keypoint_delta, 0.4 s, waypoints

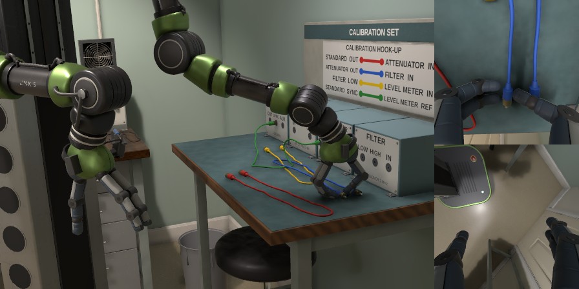R -207 329 805, 20 97 -10, 87 -22 -44, 126, tips 0 -75 146, 12 74 147, -12 74 147. L 270 417 1115, 1 100 -6, 98 0 17, 18, tips 0 17 128, 12 -17 130, -12 -18 130. Base. Camera 1257, -1 24 97, 100 5 0

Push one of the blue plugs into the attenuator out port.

R500500500500500500500500500i500500500m500500500 L498503500493501499506501502t500498501i500504500m500504500 B500500500
